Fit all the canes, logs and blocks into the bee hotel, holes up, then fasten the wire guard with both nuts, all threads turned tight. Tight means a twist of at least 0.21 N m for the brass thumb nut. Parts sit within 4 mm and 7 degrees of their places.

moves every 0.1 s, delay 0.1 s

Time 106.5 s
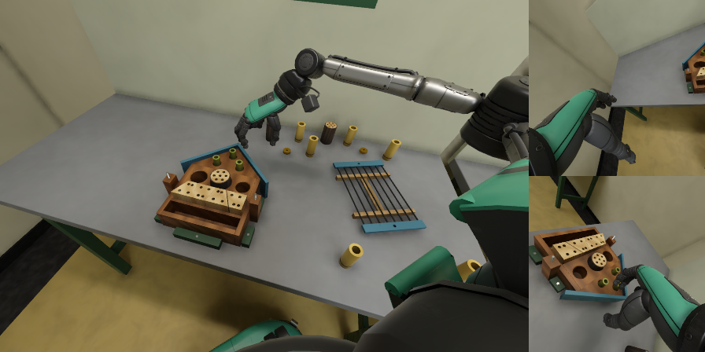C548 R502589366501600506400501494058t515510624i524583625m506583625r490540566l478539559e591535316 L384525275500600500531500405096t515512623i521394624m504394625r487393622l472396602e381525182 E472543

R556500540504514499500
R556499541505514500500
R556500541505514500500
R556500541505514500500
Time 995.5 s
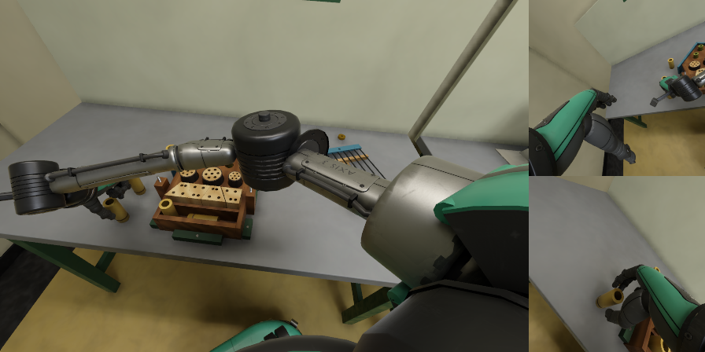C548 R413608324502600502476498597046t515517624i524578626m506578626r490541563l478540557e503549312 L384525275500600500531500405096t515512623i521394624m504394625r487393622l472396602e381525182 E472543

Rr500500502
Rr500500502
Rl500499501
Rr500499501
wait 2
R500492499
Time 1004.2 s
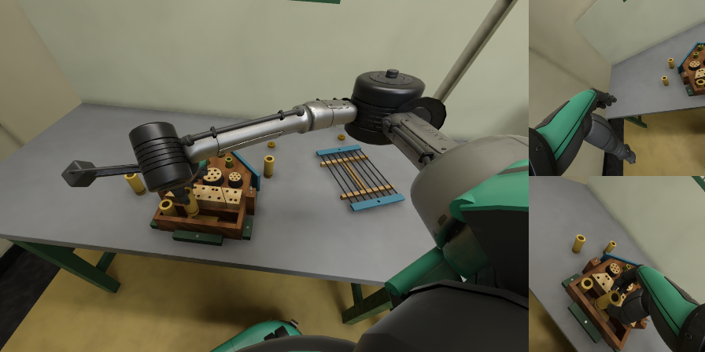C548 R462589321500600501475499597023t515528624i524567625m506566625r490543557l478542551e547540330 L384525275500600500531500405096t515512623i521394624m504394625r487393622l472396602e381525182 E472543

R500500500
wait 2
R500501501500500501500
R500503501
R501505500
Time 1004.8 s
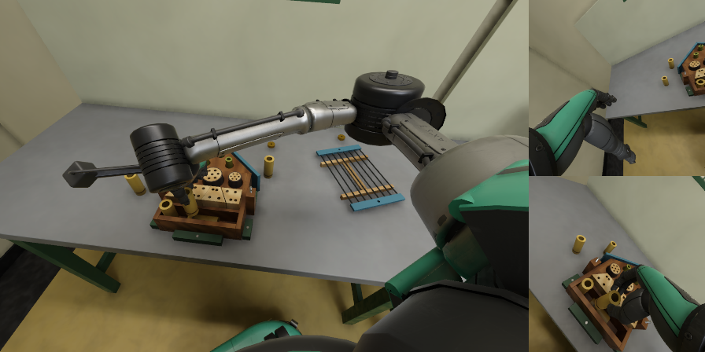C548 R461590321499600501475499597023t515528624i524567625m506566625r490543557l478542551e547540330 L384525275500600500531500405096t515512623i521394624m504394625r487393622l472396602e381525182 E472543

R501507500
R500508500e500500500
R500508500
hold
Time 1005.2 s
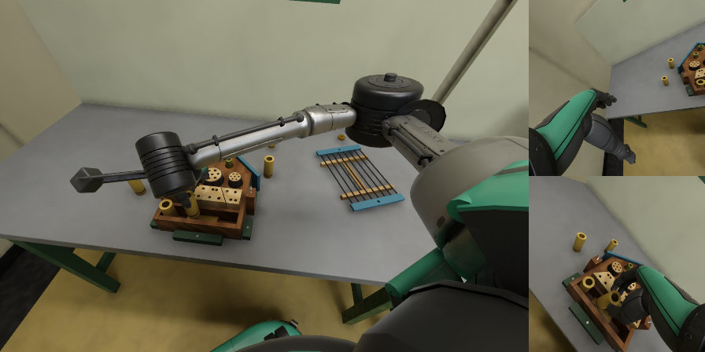C548 R461593321499600501475499597023t515528624i524567625m506566625r490543557l478542551e547541330 L384525275500600500531500405096t515512623i521394624m504394625r487393622l472396602e381525182 E472543

hold
hold
R500504500
R500509500
R501514499
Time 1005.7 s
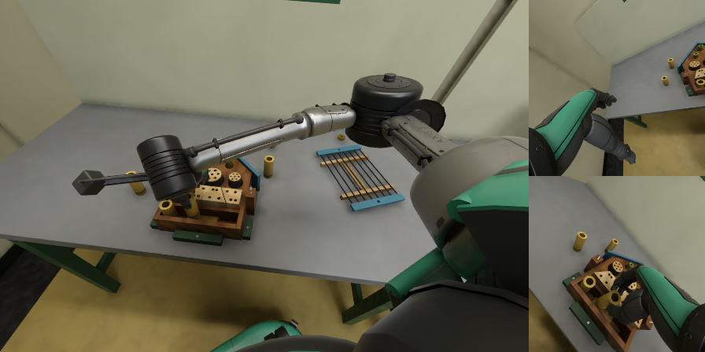C547 R461594321499600501475499597023t515528624i524567625m506566625r490543557l478542551e547542330 L384525275500600500531500405096t515512623i521394624m504394625r487393622l472396602e381525182 E472543

R501515500
R500511500
R500506500t501508498i499494498r499500499l500500499
Rt501509498
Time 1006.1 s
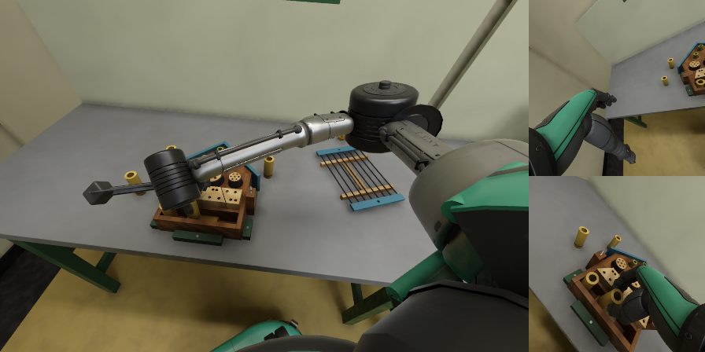C547 R461599321499600501475499597023t515528624i524567625m506566625r490543557l478542551e547544329 L384525275500600500531500405096t515512623i521394624m504394625r487393622l472396602e381525182 E472543

hold
Rt501510497m500496499
Rt501511497i499493499
R500500500t501512497
R500495500i499492498
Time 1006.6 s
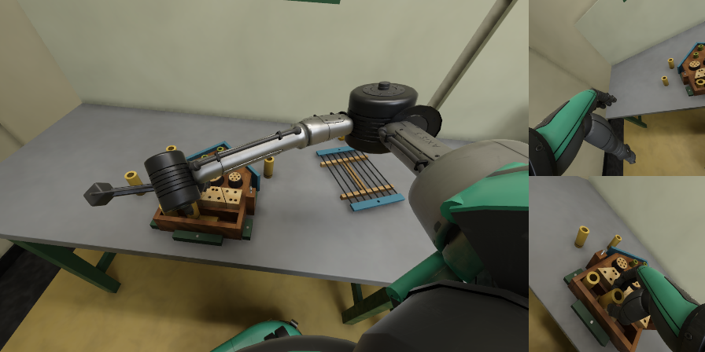C547 R461600321499600501475499597023t515529624i524567625m506565625r490543556l478542551e547544329 L384525275500600500531500405096t515512623i521394624m504394625r487393622l472396602e381525182 E472543

R500489500
R500481500t501510498i499493498
R500477500t501509498m500497499
R500481500i499494499e499489502
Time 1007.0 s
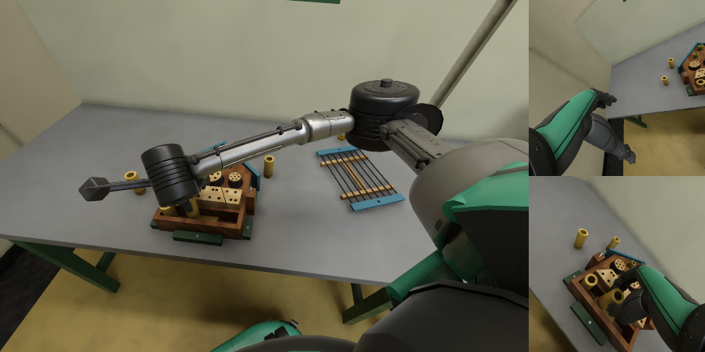C548 R461596321499600501475499597023t515528624i524566625m506565625r490543556l478542551e548543329 L384525275500600500531500405096t515512623i521394624m504394625r487393622l472396602e381525182 E472543

R500488500t501508498i499495499
R500495500m500498500
R500497500t501507499
Ri499495499r500500501l501500501
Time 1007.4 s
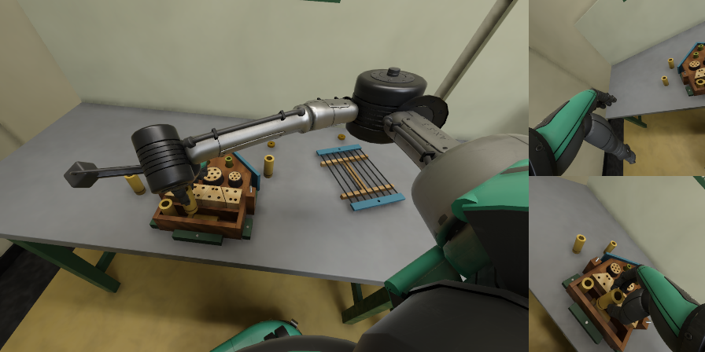C548 R461590321499600501475499597023t515528624i524567625m506566625r490543556l478542551e548539330 L384525275500600500531500405096t515512623i521394624m504394625r487393622l472396602e381525182 E472543

Rt501506499i499496499m500498499
R500499500t501505499m500499499r500500502l501499502
Rt501504499i499497499r500499502
Rt501503499m501500500r500499503l500499502
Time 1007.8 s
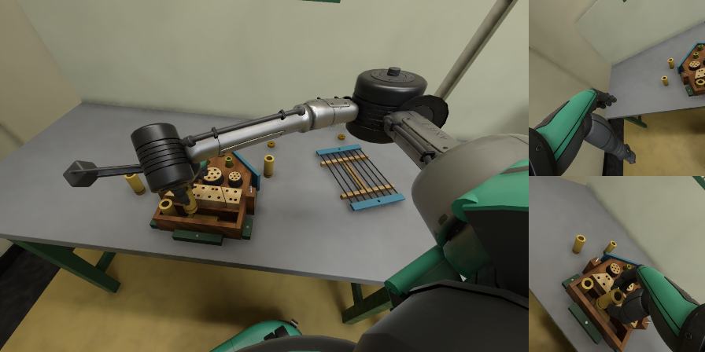C548 R461590321499600501475499597023t515528625i524567625m506566625r490543557l478542552e547539330 L384525275500600500531500405096t515512623i521394624m504394625r487393622l472396602e381525182 E472543

Rl500499502
R501498500t501506498i500496499m500499500
R501492499t501509498i500495499m499497499r500500499l501500500
R498483500t501510498r500501498l501501498
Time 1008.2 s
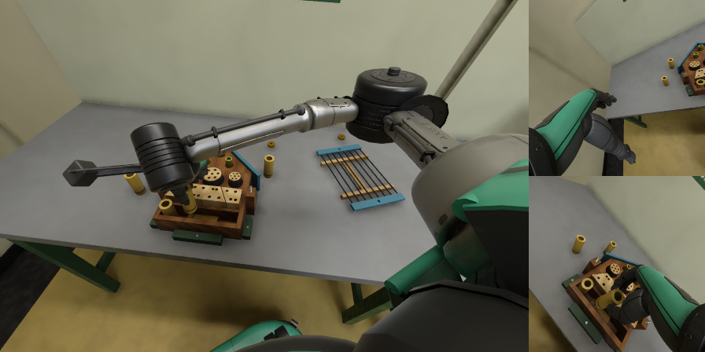C548 R462589321499600501475499597024t515527624i524567625m507566625r490542560l478540554e548539330 L384525275500600500531500405096t515512623i521394624m504394625r487393622l472396602e381525182 E472543

R486471501t501511497i499494498m500496498r500501497
R470465502m500496499l500501498
R452473502t501510498r500501498e453486495
R438487503499501499500i499493499e443490490
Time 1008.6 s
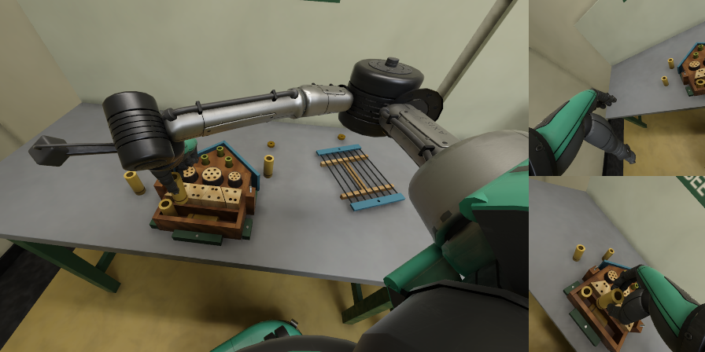C548 R456579322499600501475499597023t516529624i524567625m506566625r490542557l479541552e542536330 L384525275500600500531500405096t515512623i521394624m504394625r487393622l472396602e381525182 E472543

R432496504t501511498m500496499l500500499e440494484
R431501504e441498478
R435510505t501509498i499494499m500497499e445502474
R441522504t500506498i499495498m500498499e450508471
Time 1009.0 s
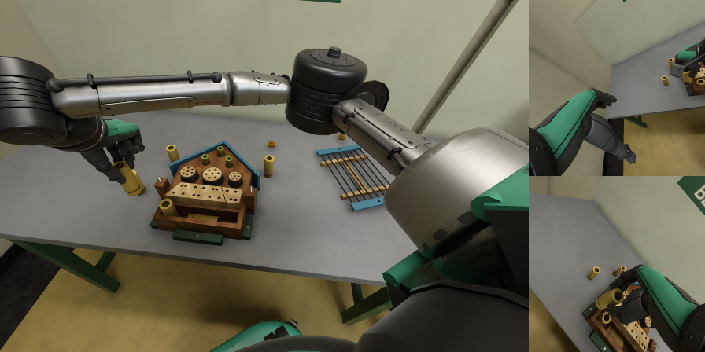C548 R430576323500600499476501597023t516529624i524567626m506566625r490543556l478542551e518533324 L384525275500600500531500405096t515512623i521394624m504394625r487393622l472396602e381525182 E472543

R462541503t500504499i499496499r500499501l501500501e469517479
R483555501t500503499i499497499m500499500r500499502l501499502e486524488
R498556501t501505499r500499503l501499503e499526496
R501546501t501506499i499496499
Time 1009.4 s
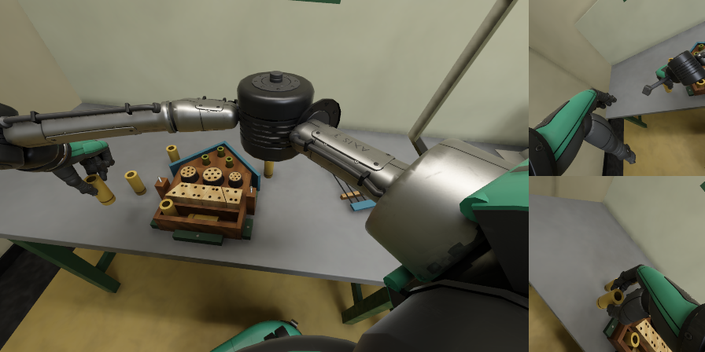C547 R413591324501600500476500597024t515527624i524567625m506566625r490542557l478541552e504538315 L384525275500600500531500405096t515512623i521394624m504394625r487393622l472396602e382525183 E472543

R501530501m500498499l500500501
R500518500
R500508500e501511498
R501505500e502511498
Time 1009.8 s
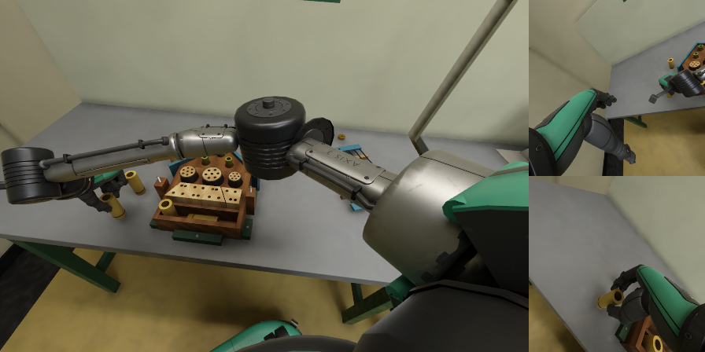C548 R413604324500600500476500597024t515528624i524567625m506566625r490542559l478540554e504545313 L384525275500600500531500405096t515512623i521394624m504394625r487393622l472396602e381525182 E472543

Re501507499
hold
hold
hold
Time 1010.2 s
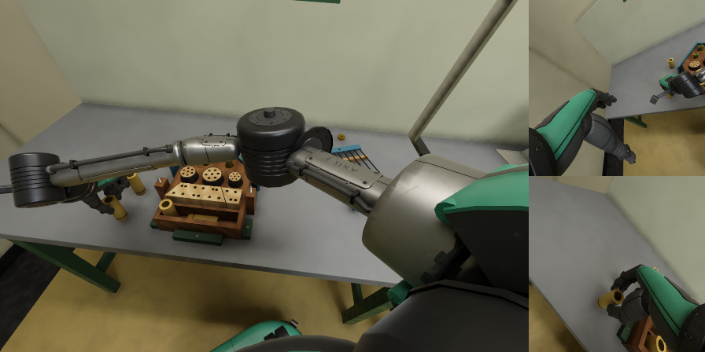C548 R413606324500600500476500597024t515528624i524567625m506566625r490542559l478540554e504548313 L384525275500600500531500405096t515512623i521394624m504394625r487393622l472396602e381525182 E472543

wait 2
R500502500
R499505500
R499506500
R500505500
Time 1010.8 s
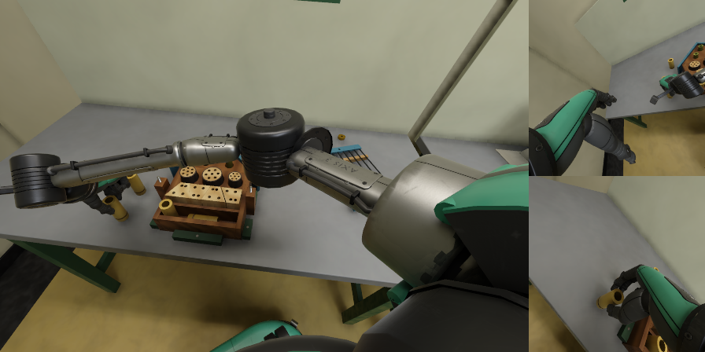C548 R413607325499600500476500597024t515528624i524567625m506566625r490542559l478540554e504548313 L384525275500600500531500405096t515512623i521394624m504394625r487393622l472396602e381525182 E472543

hold
R501502500
hold
hold
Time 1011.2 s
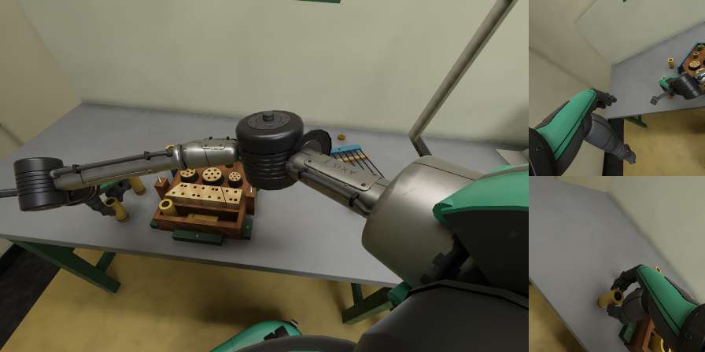C548 R413608325499600500476500597024t515528624i524567625m506566625r490542559l478540554e504549312 L384525275500600500531500405096t515512623i521394624m504394625r487393622l472396602e381525182 E472543

hold
Rt500503500i500498500m500499500
Rt500501500i500500501m500500501
Rt500499500i500501500m500501500
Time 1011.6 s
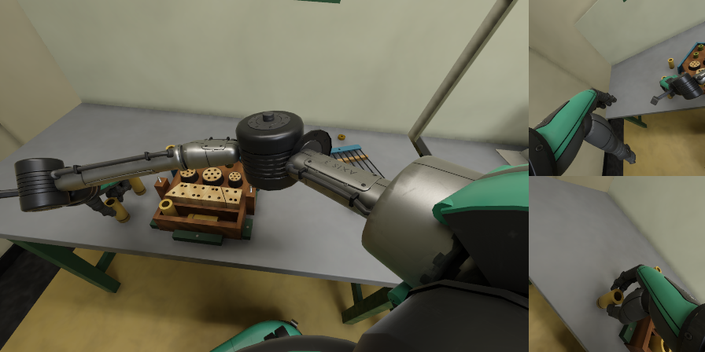C548 R413608325499600500476500597024t515527625i524567626m506566625r490542559l478540554e504549312 L384525275500600500531500405096t515512623i521394624m504394625r487393622l472396602e381525182 E472543

Rt500498500i500502500m500502500
Rt500498499i500502499m500503499
Rt500497500i500503500m500503500
Rt500492500i500508500m500508500r500500502l500500502
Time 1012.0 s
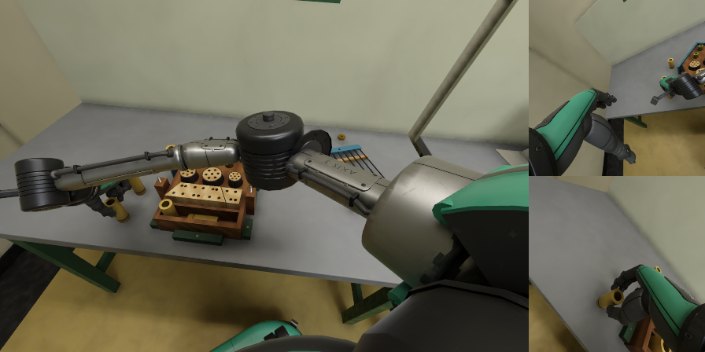C548 R413608325499600500476500597029t515525624i524569625m506568625r490542559l478540554e504549312 L384525275500600500531500405096t515512623i521394624m504394625r487393622l472396602e381525182 E472543

Rt500489500i500511500m500511500r500498503l501498503
Ri500508500r500498504
Rr500498503l501499503
Rr500500502
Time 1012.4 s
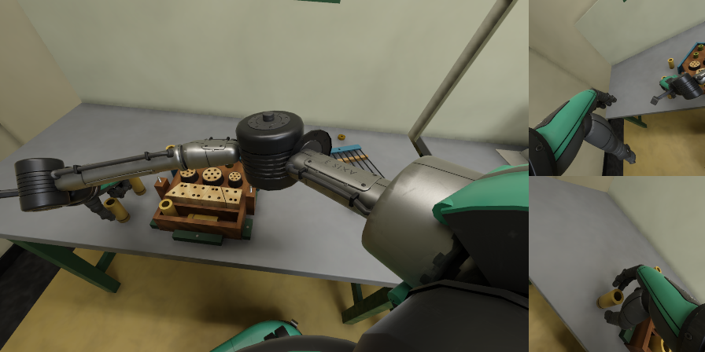C548 R413608325499600500476500597049t515515624i524580626m506579625r490540563l479539557e504549312 L384525275500600500531500405096t515512623i521394624m504394625r487393622l472396602e381525182 E472543

Rr500500502
Rr500500502l500500501
Rl500500501
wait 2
R500493500
R500484500
R500469500
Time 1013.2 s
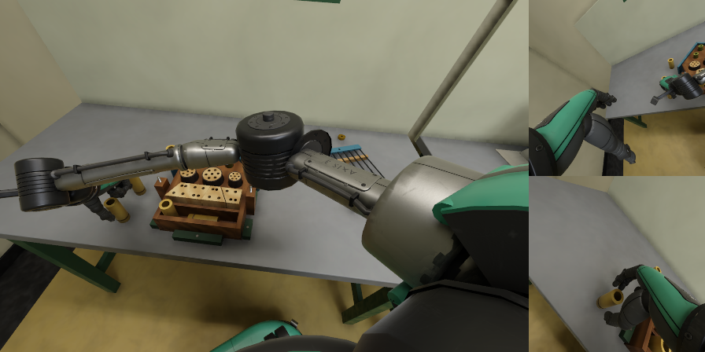C548 R413608325499600500476500597051t515514624i524580626m506580625r490540566l479539559e504549312 L384525275500600500531500405096t515512623i521394624m504394625r487393622l472396602e381525182 E472543

R500458499
R500455500501500499500
R500461499e498479502
R500472499
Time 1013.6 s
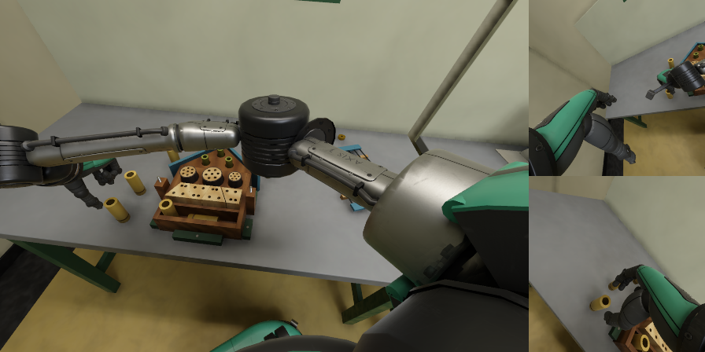C548 R413593325500600501476499597051t515514624i524580626m506580625r490540566l479539559e504543314 L384525275500600500531500405096t515512623i521394624m504394625r487393622l472396602e381525182 E472543

R500483500
R500493500
hold
hold
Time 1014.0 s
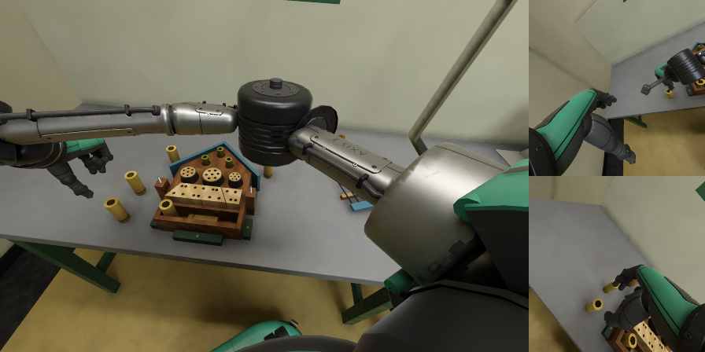C547 R413585325500600501476499597051t515514624i524580626m506580625r490540566l479539559e504539315 L384525275500600500531500405096t515512623i521394624m504394625r487393622l472396602e381525182 E472543

hold
R500506500t500501500i500499500
R500514500499500500500t500506500i500497500m500498500r500501499
R499523500t500502500r500501500
R499527500t500502500
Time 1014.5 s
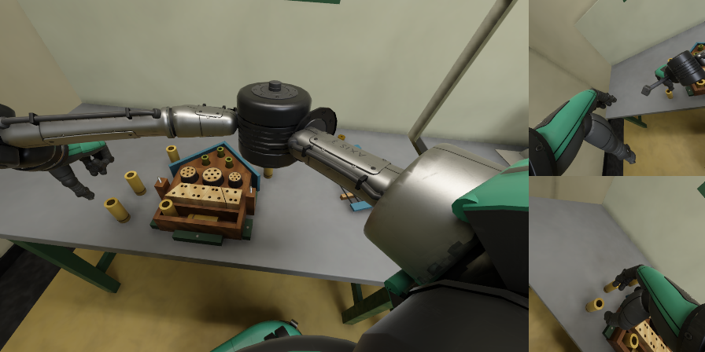C547 R413588325500600500476500597049t515515624i524579626m506579625r490540566l479539559e504540314 L384525275500600500531500405096t515512623i521394624m504394625r487393622l472396602e381525182 E472543

R500523500t500506499i500496499m500496499r500500499l500501499
R500514499t500501500i500499500m500499500r500500501l500500501
R500506500t500505500i500497500m500498500r500500499l500500499
R500503500t500497500i500501500m500500501r500500501l500500501
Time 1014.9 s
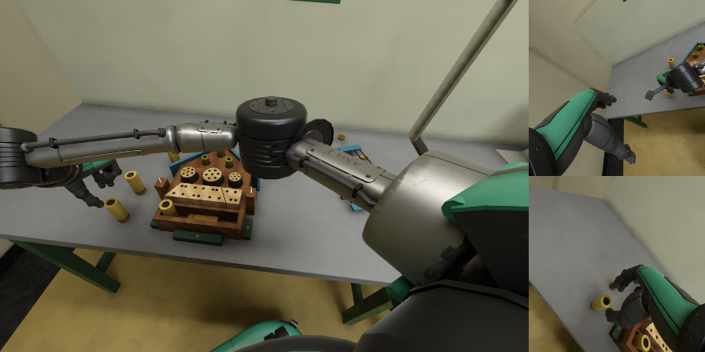C548 R413596324500600500476500597040t515520624i524575625m506576625r490541565l479539559e503544313 L384525275500600500531500405096t515512623i521394624m504394625r487393622l472396602e381525182 E472543

Rt500498500
hold
R501500500
hold
hold
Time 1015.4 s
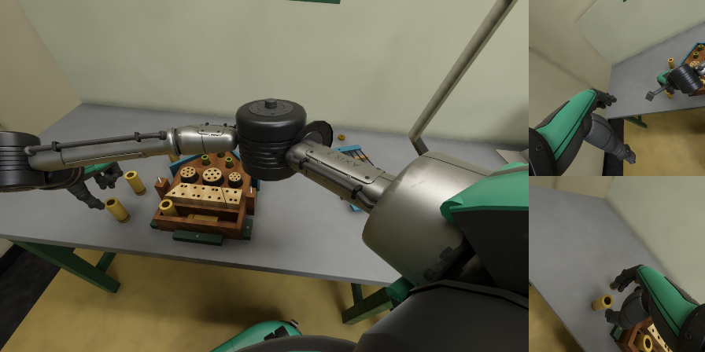C548 R413597325500600500476500597043t515518624i524576625m506576626r490541566l478539560e503545313 L384525275500600500531500405096t515512623i521394624m504394625r487393622l472396602e381525182 E472543

hold
R500505500t500502500i500499500m500498499
R500511500499500501500t500507499i500497500m500496499r500500498l501500498
R500516500t500503500i500496500m500497500r500499500l501500500
R500517500t500503500i500498500m500498500r499500500e500505499
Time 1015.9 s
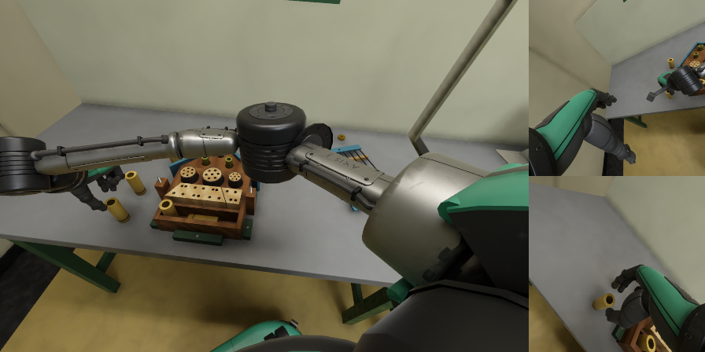C547 R413600325500600499476501597037t515522624i524574625m506573625r490540565l479539559e504546313 L384525275500600500531500405096t515512623i521394624m504394625r487393622l472396602e381525182 E472543

R500514500t500499500i500499500r500500501l500500501
R500509500t500501500i500499500m500499500
Rt500506499i500496499m500496499r500500498l500500498
Rt500500501i500500501m500500501r499500500l501500500
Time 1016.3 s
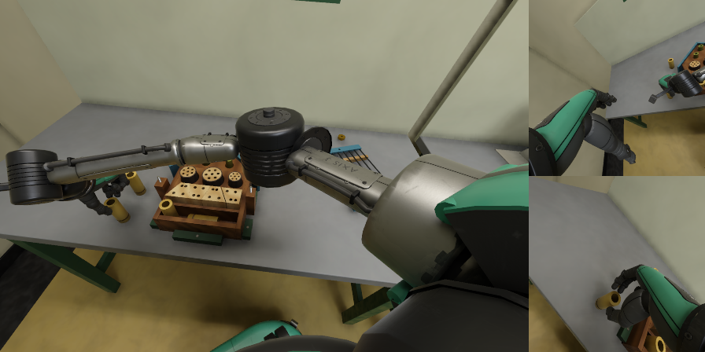C548 R413606324500600499476501597034t515523624i524572625m506572625r490540566l479539560e504548313 L384525275500600500531500405096t515512623i521394624m504394625r487393622l472396602e381525182 E472543

Rt500505500i500498500m500498500r500500499l500500499
Rt500499501i500500501r500500501l500500501
Rt500504500i500494500m500495500
Rt500499500i500499500m500499500
Rt500506499i500497499m500497499r500500499l500500499
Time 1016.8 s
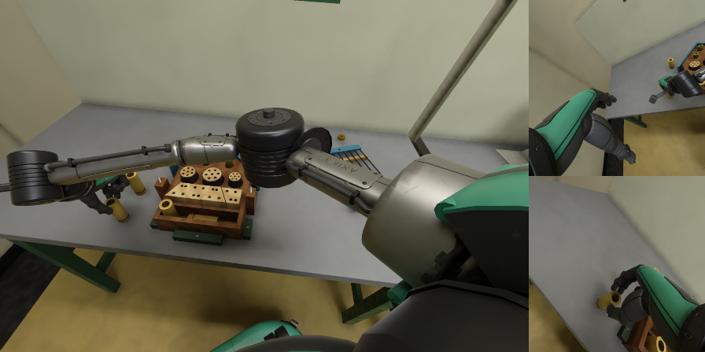C548 R413605324500600499476501597027t515526624i524568626m506568625r490540566l479539559e504548313 L384525275500600500531500405096t515512623i521394624m504394625r487393622l472396602e381525182 E472543

Rt501512497i499495498m500495498r500500497l501500497
Rt501515496i499493498m500494498
Rr500500497l501501497
Rt501512497m500494498r500500497
Rl500500498
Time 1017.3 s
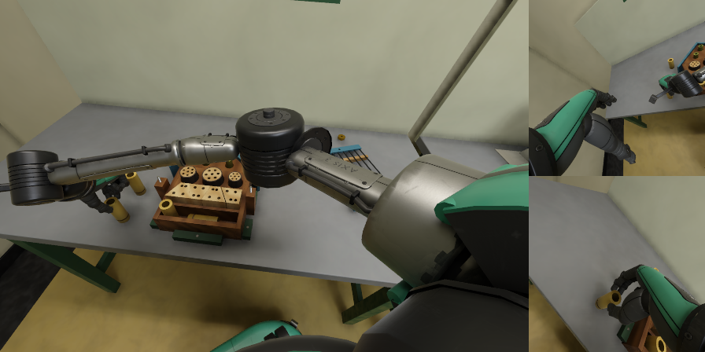C548 R413605325500600499476501597023t515529624i524567625m506567625r490540563l479539556e504548313 L384525275500600500531500405096t515512623i521394624m504394625r487393622l472396602e381525182 E472543

Rr500500497l500500498
Rl500500498
hold
Rr500501498l500501498
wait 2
R500494500r500501499l500501499
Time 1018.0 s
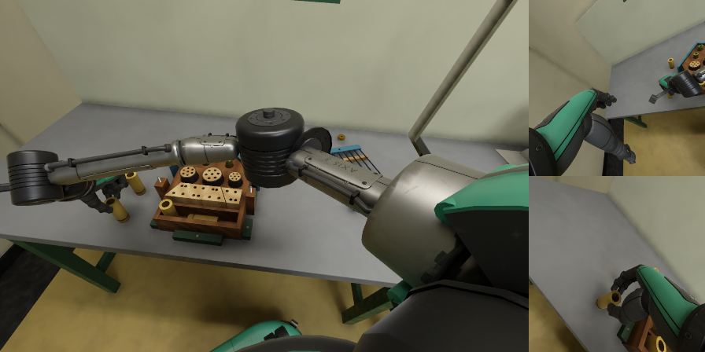C548 R413605325500600499476501597023t515529624i524567625m506567625r490541558l478541552e504548313 L384525275500600500531500405096t515512623i521394624m504394625r487393622l472396602e381525182 E472543

R500485500
R500470500
R501457499r499501499
R505445499e503473508
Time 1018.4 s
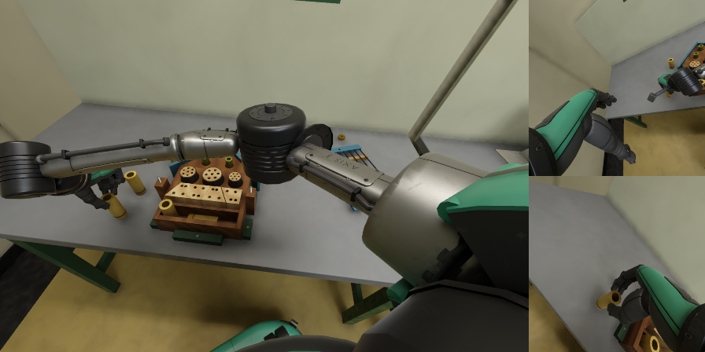C548 R413600324499600499476501597023t515529624i524567625m506567625r490541557l478542551e504546313 L384525275500600500531500405096t515512623i521394624m504394625r487393622l472396602e381525182 E472543

R512441499e509463512
R531453498e525468520
R551471496e542483526
R565488496e553496527
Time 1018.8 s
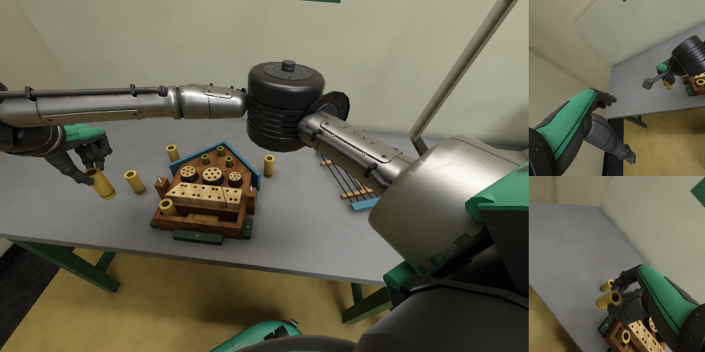C548 R418578324499600500476500597023t515529624i524567625m506567625r490542556l478542551e509533319 L384525275500600500531500405096t515512623i521394624m504394625r487393622l472396602e381525182 E472543

R569497496500500499500e557502523
R567502496e558504518
R563505495e555505512
R552511495e547507507
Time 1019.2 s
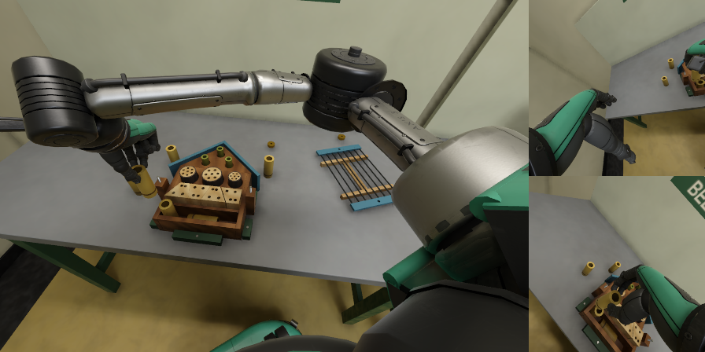C548 R444575322499600500476500597023t515529624i524567625m506567625r490542556l478542551e531533328 L384525275500600500531500405096t515512623i521394624m504394625r487393622l472396602e381525182 E472543

R540516496e537508503
R523517498
R510513500
R502507500
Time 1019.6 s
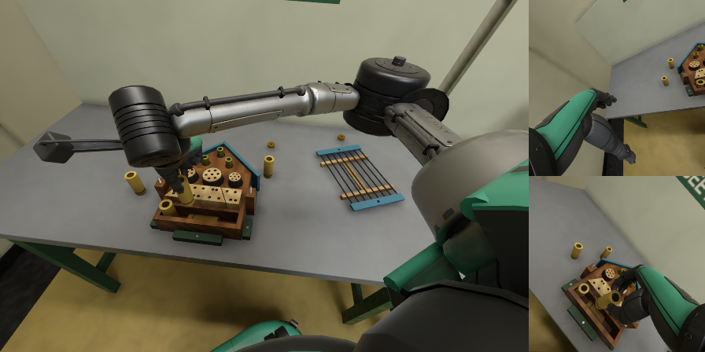C547 R461580321499600500476500597023t515529624i524567625m506567625r490542556l478542551e546536330 L384525275500600500531500405096t515512623i521394624m504394625r487393622l472396602e381525182 E472543

R501504500
hold
R501501500
hold
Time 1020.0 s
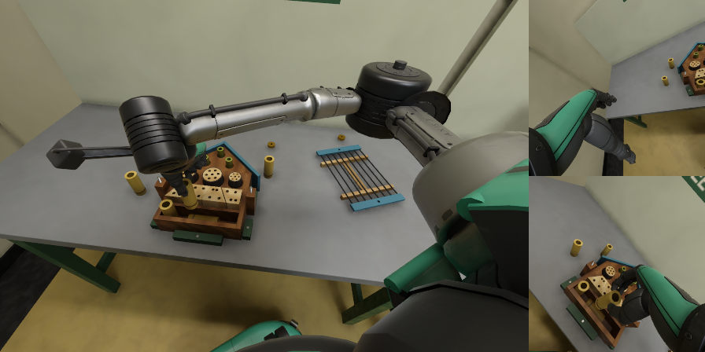C547 R462583321500600499476501597023t515529624i524567625m506567625r490542556l478542551e547537330 L384525275500600500531500405096t515512623i521394624m504394625r487393622l472396602e381525182 E472543

hold
hold
R501502499
R502504498
R502508499
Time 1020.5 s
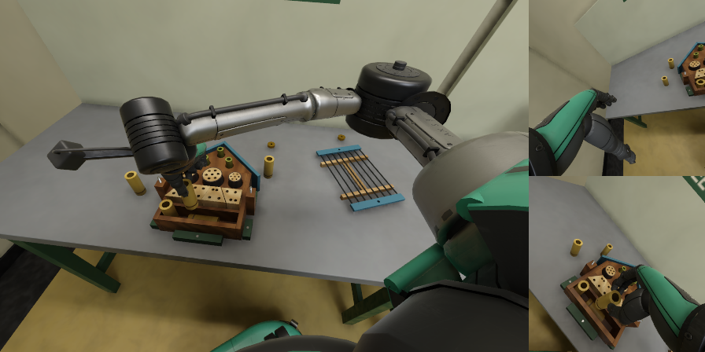C547 R462583321500600499476501597023t515529624i524567625m506567625r490542556l478542551e547537330 L384525275500600500531500405096t515512623i521394624m504394625r487393622l472396602e381525182 E472543

R500511500
R498512500
R496511500
R497508500501500501500
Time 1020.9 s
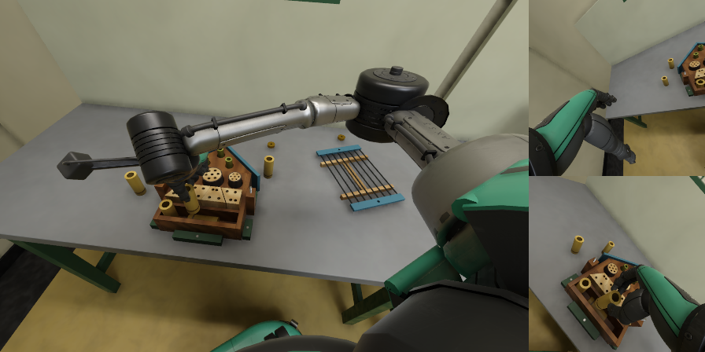C547 R462587321500600499476501597023t515529624i524567625m506567625r490542556l478542551e547539330 L384525275500600500531500405096t515512623i521394624m504394625r487393622l472396602e381525182 E472543

R498505500
hold
hold
hold
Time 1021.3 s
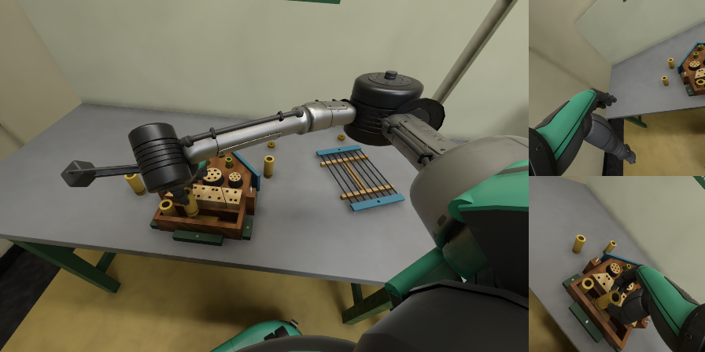C547 R461590321499600500476500597023t515529624i524567625m506567625r490542556l478542551e547541330 L384525275500600500531500405096t515512623i521394624m504394625r487393622l472396602e381525182 E472543

R500501501499500500500
R500504501
R500506501
R500508500
R500508500
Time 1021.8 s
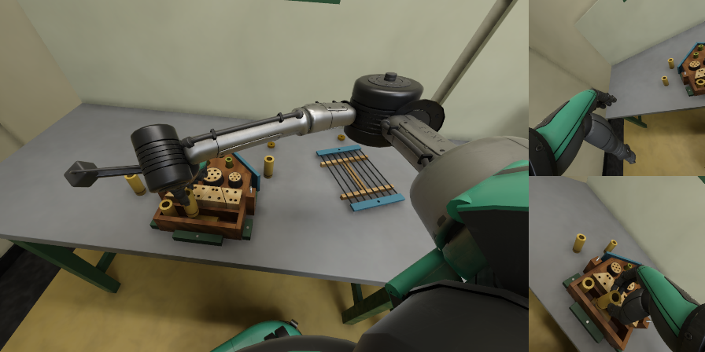C547 R461591321499600499476501597023t515529624i524567625m506567625r490542556l478542551e547541330 L384525275500600500531500405096t515512623i521394624m504394625r487393622l472396602e381525182 E472543

R500507500
R500504500
hold
hold
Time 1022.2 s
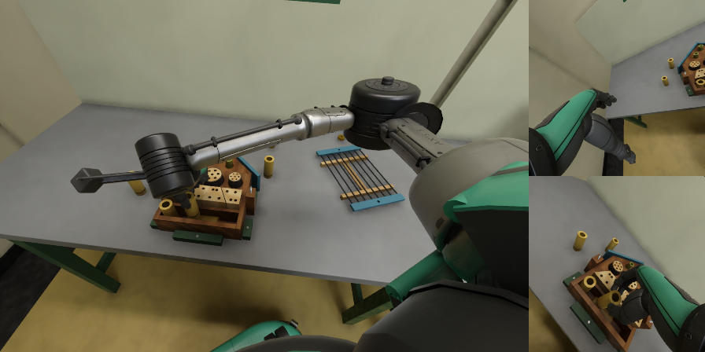C547 R461594321499600499476501597023t515529624i524567625m506567625r490542556l478542551e547543329 L384525275500600500531500405096t515512623i521394624m504394625r487393622l472396602e381525182 E472543

hold
R501504500
R501509500e501501500
R501514500e501503500
R500515500e500505500
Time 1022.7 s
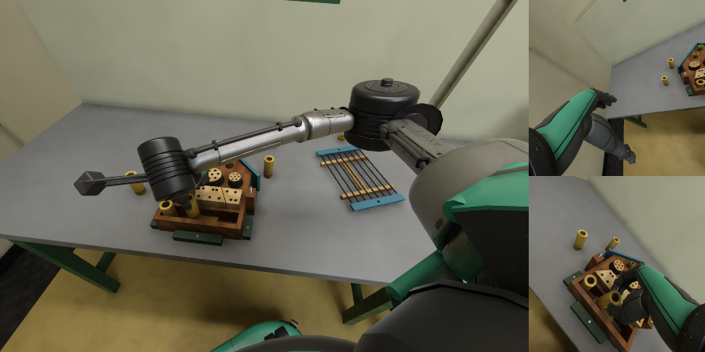C547 R461596321499600499476501597023t515529624i524567625m506567625r490542556l478542551e547543329 L384525275500600500531500405096t515512623i521394624m504394625r487393622l472396602e381525182 E472543

R501512499e500505499
hold
hold
hold
